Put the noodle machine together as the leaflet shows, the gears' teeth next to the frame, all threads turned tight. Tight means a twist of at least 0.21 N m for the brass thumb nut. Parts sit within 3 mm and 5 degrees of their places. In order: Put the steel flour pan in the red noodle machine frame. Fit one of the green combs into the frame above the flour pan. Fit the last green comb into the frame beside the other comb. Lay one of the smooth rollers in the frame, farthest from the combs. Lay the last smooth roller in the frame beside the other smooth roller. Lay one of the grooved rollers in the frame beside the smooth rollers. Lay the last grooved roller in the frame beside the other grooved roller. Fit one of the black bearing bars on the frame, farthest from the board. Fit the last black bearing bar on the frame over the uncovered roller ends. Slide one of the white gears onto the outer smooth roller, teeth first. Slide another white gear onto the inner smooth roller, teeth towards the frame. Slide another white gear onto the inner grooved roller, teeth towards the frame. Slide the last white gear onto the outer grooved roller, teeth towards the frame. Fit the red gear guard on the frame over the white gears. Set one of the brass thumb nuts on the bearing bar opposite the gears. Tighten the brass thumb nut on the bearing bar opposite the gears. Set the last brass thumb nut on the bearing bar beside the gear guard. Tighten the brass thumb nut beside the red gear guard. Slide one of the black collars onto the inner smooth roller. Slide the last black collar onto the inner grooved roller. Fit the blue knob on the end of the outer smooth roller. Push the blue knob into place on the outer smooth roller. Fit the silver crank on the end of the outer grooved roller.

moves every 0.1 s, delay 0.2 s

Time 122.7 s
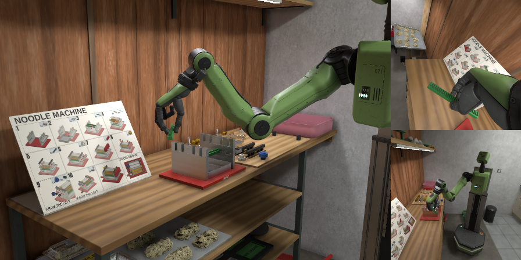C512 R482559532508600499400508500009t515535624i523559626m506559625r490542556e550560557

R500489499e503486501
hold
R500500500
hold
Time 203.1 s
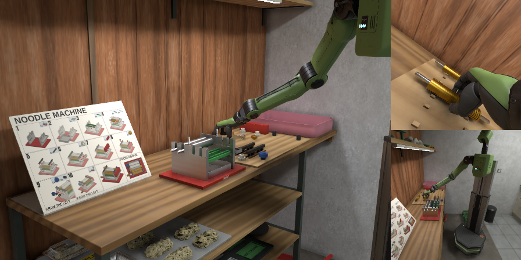C512 R529606672483598513422478559025t515529624i523569625m506569625r490541558e617527632

R505442496502503503500
R511448491501507501500
R522459484501514500500
R535472476501522499500
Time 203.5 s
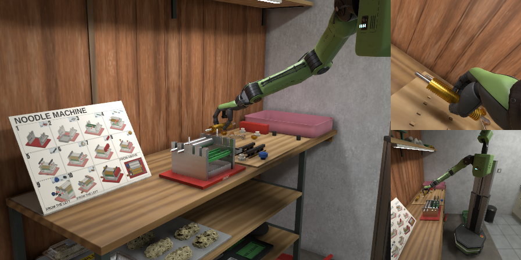C512 R530585672480596517425474561025t515529624i523569625m506569625r490542556e625514645

R546479473502526499500
R550479473503525500500
R547478477504522501500
R541479481505519501500
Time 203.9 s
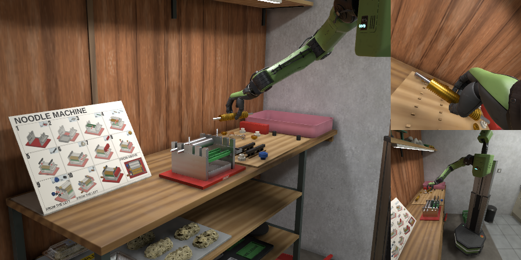C512 R545572663486596524447472580025t515529624i523569625m506569625r490542556e628500653

R534481485504515501500
R527483488504512501500
R519488493503508500500
R509495497
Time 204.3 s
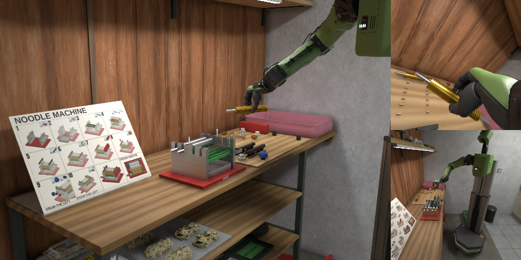C512 R562563655491594533468466589025t515529624i523569625m506569625r490542556e630495655

hold
hold
hold
hold
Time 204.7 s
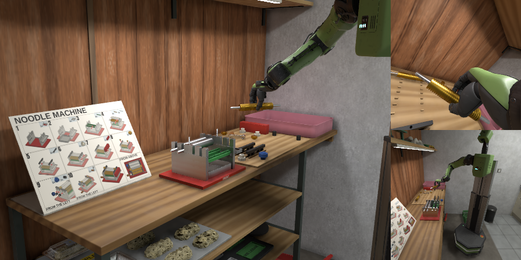C512 R565561655492593535473464589025t515529624i523569625m506569625r490542556e630495655

B500500501
B500500507
B500500519
B500500534
R499498498 B500500548
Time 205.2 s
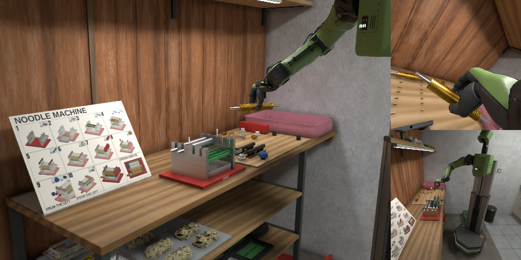C512 R564562654492593535472464589025t515529624i523569625m506569625r490542556e630496655

R498498497 B500500558
B500500566
B500500573
B500500576
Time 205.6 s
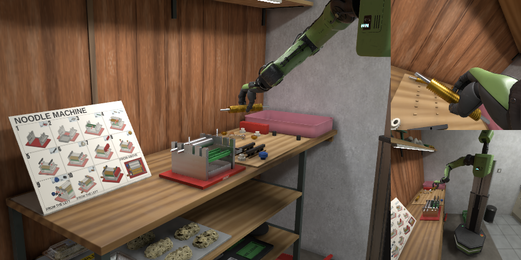C512 R550561642488593534461464585025t515529624i523569625m506569625r490542556e615496651

B500500577
B499500574
B499500570
B500500563
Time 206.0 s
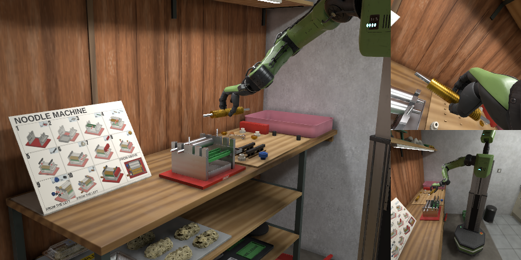C512 R529561616481593530443464574025t515529624i523569625m506569625r490542556e591496639

B500500552
B500500540
R501499500 B500500528
R502499501 B500500514
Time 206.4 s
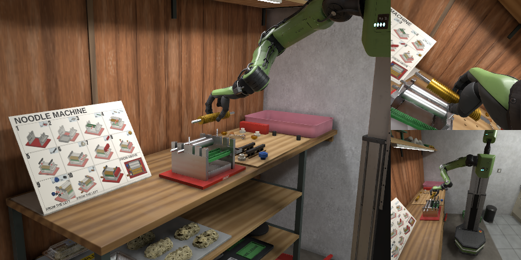C512 R517561591476593526431464563025t515529624i523569625m506569625r490542556e573496626

R502499501
hold
hold
hold
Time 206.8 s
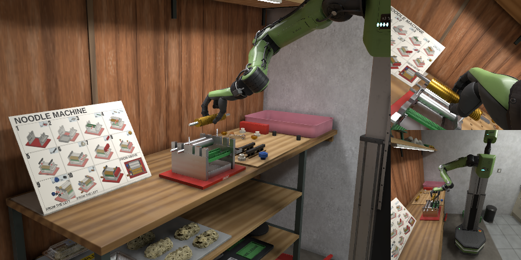C512 R514561584474593525427464559025t515529624i523569625m506569625r490542556e568496621

hold
hold
hold
hold
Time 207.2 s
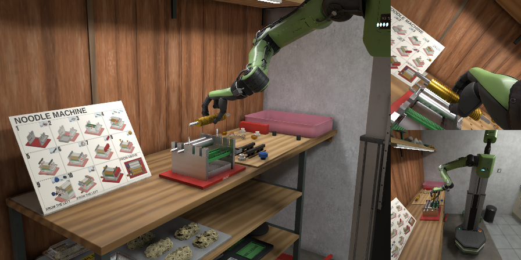C512 R515561585474593525427464559025t515529624i523569625m506569625r490542556e569496622

R500508499498500498500
R498518498496500496500
R497524498495499495500
R498524498495499495500
R498522498495500496500
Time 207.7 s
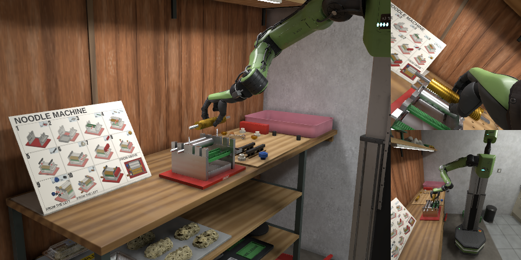C512 R515564584476594523427467559025t515529624i523569625m506569625r490542556e571499621

R499517498496500497500
R500508499
R500502499t502516496i500493499m499492497r500501500
hold
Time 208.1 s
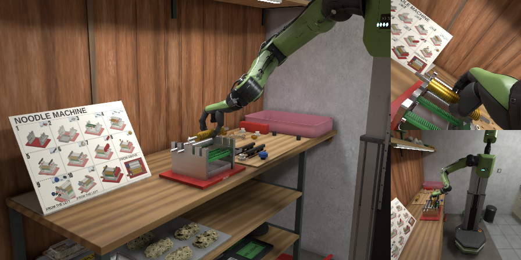C512 R513575584483597516425476561025t515529624i523569625m506569625r490542556e575506620

hold
hold
hold
hold
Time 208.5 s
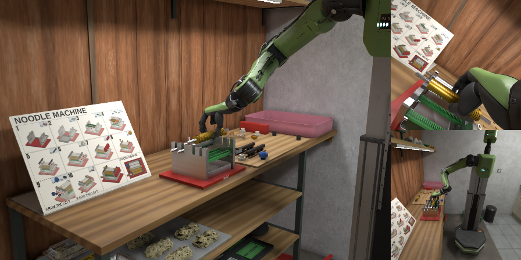C512 R513576583483597516424477561025t516529624i524569625m506569625r490543556e575506620

R501499499500499500500
R502500499499499500500
R502501499499499500500
R501501499499499500500
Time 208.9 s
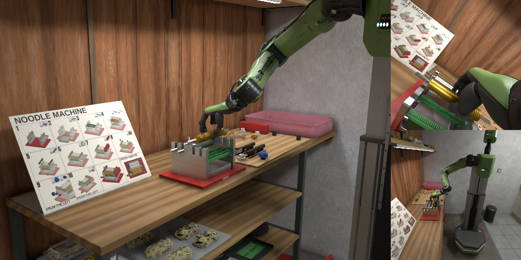C512 R513576583483597515424477561025t516529624i524569625m506569625r490543556e575506620

R500502500499499500500
R500504500499499500500
R501507499498499499500
R501510499498500498500
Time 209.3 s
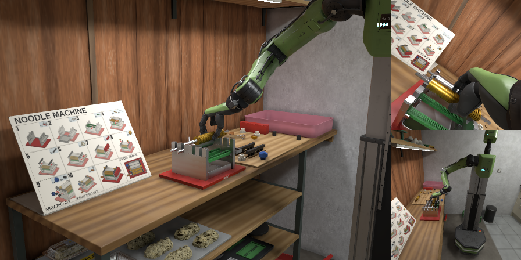C512 R513577583483598514423478560025t516529624i524569625m506569625r490543556e576505621

R501514500498500498500
R500516500498500497500
R500515500498500497500
R501512500498500498500
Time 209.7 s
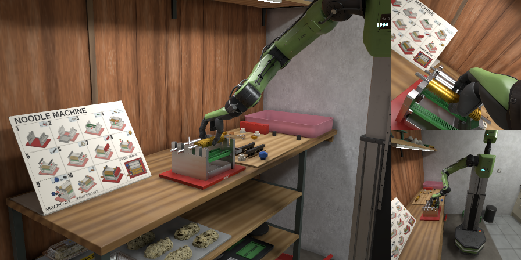C512 R514583583486598510422482560025t516530624i524570625m506569625r490543556e578508620

R501506500
hold
hold
hold
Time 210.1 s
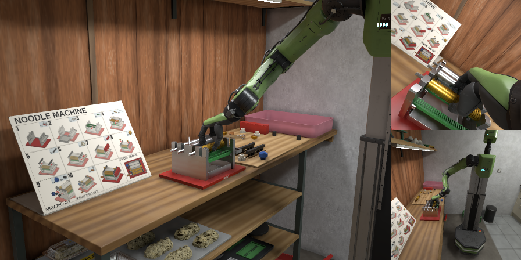C512 R514587583488599508422485560025t516530624i524570625m505569625r490543556e580512618

hold
R501500499t500508498i500496499m500496499
Rt501500500i500499500m500499500
Rt500499500i500502500m500501500
Rt500497500i500503500m500503500
Rt500496500i500504500m500504500
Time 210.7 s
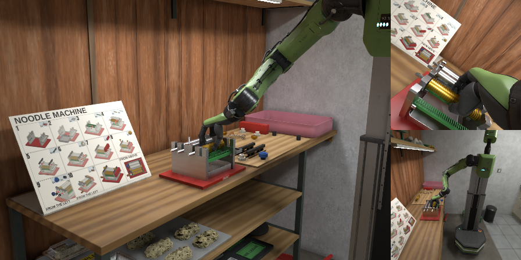C512 R514587583488599508422485560026t516529625i524570626m505570625r490543556e580512618

Rt500496500
Rt500495500i499500500m500501500r500499503
Rm500499500r500498504
Ri500499500
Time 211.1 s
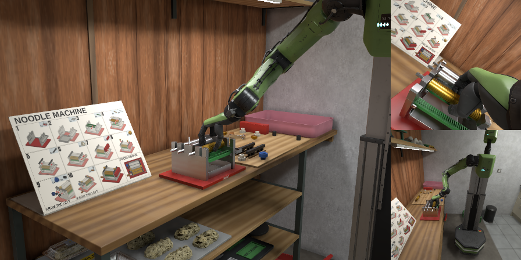C512 R514587583488599508422485560034t516525625i524574626m506574626r490543556e580512618

Rr500499502
R500500500r500499504
Rt499499500m501500500r500499505
hold
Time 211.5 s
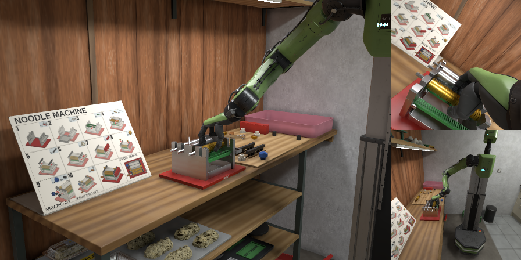C512 R514587583488599508422485560037t516521625i524573626m506573626r490541560e580512618

R501492499501500501500
R503479498502500503500
R503466498504500506500r500500501
R503457498505500508500
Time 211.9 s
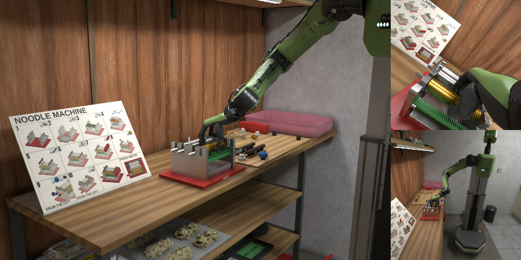C512 R514586583488599509422485560037t515521625i524573626m506573626r490540565e580511619

R489459494506499508500t500498500i500501500m500502500
R466470486506497505500
R444484477504495500500
R432494468501492496500
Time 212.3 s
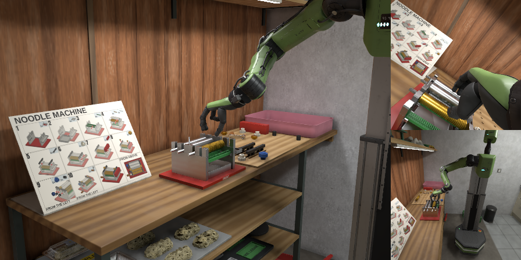C512 R514572583479597514423475559038t515521625i524573626m506573626r490540566e572500621

R430498458499488494500
R433496449498485494500
R438491440497482495500
R444485434497480496500
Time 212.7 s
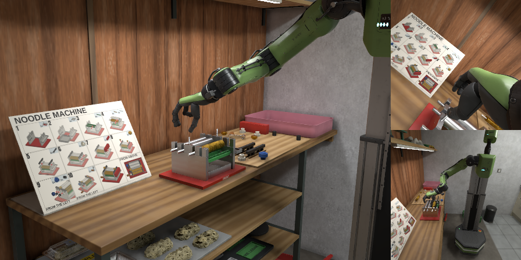C512 R487566569480597516417475549041t515519625i524574626m507575626r490540566e566516606

R451480431498479497500
R458475429499479499500
R465471431499479501500
R472469436499481503500
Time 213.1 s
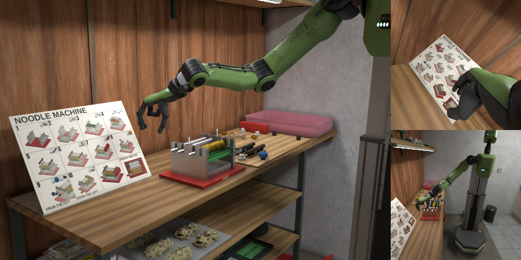C512 R463561543484598508405483526041t515519625i524574626m507575626r490540566e555524577

R479469443500483503500
R484472452500486503500
R488476461500488503500
R492481471500491503500
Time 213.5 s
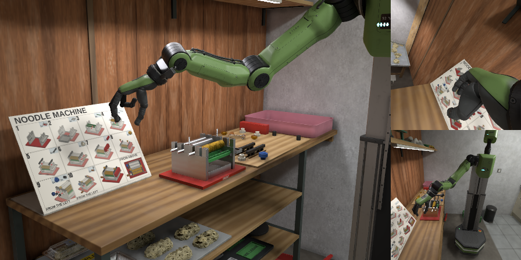C512 R451548516481598502402481499041t515519625i524574626m507575626r490540566e546519554

R495487481500494502500
R498494491
R500499497
hold
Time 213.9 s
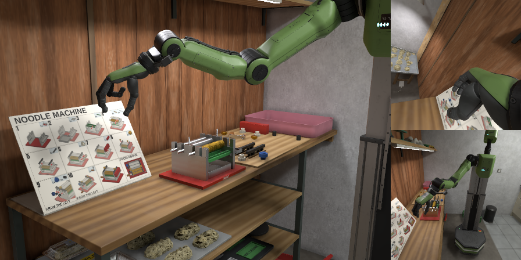C512 R447540503478597500403478486041t515519625i524574626m507575626r490540566e543514544

hold
B497500504
B486500517
R501499500 B470499536
R503497500 B457498553
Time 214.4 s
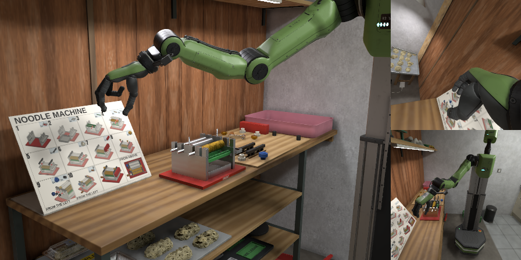C512 R447540502478597500404478485041t515519625i524574626m507575626r490540566e543513543

B451497560
B452497557
B460498546
B475499528
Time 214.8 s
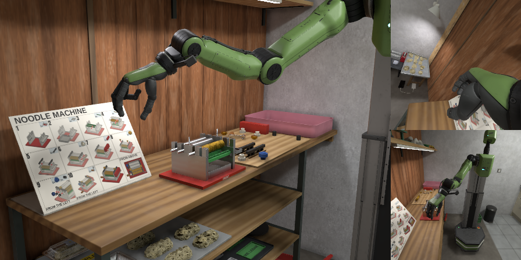C512 R464540486478597497406478472041t515519625i524574626m507575626r490540566e554513540

R496503499 B491500509
R497503498 B500500493
B502500482
B501500473
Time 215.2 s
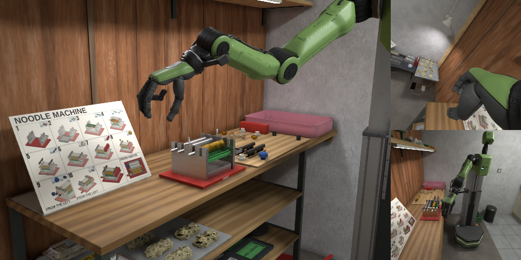C512 R478539478478597494410477464041t515519625i524574626m507575626r490540566e562513539

R501498503 B500500464
R500498504 B500500455
B500500448
R499501500500500500500 B500500441
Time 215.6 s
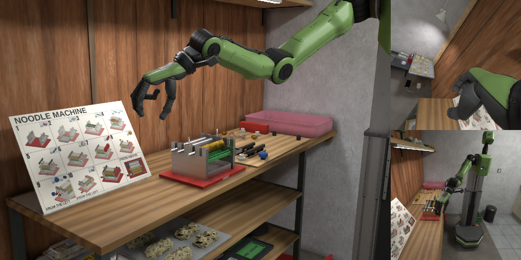C512 R472540491478597496407478470041t515519625i524574626m507575626r490540566e561513547

B500500434
B500500428
B500500424
B500500421
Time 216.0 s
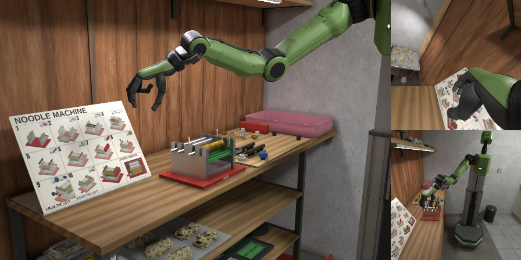C512 R463540526477597501403478487041t515519625i524574626m507575626r490540566e560513566

B500500418
R501500500 B500500417
B500500417
B500500417
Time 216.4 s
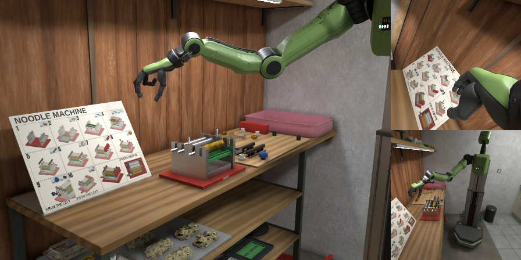C512 R461540575478597506403478509041t515519625i524574626m507575626r490540566e565513592

B500500419
B500500423
B500500428
R500499499 B500500433
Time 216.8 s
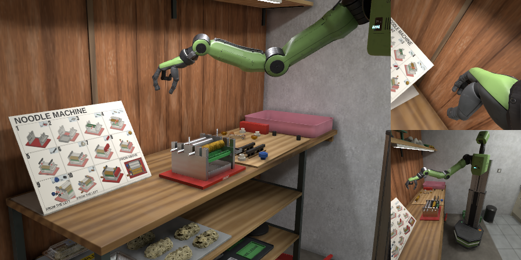C512 R472540626480597511408478533041t515519625i524574626m506575626r490540566e577513616

B500500439
B500500446
B500500455
R500500499 B500500464
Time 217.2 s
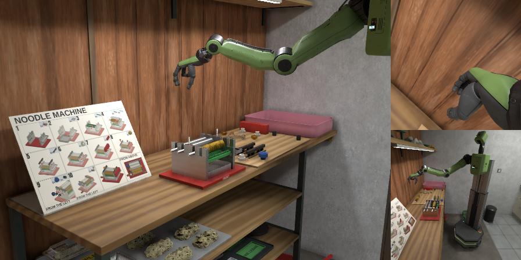C512 R487540660482597514415478549041t515519625i524574626m506575626r490540566e590513634

B500500473
R499500499 B500500482
R499499498 B500500492
hold
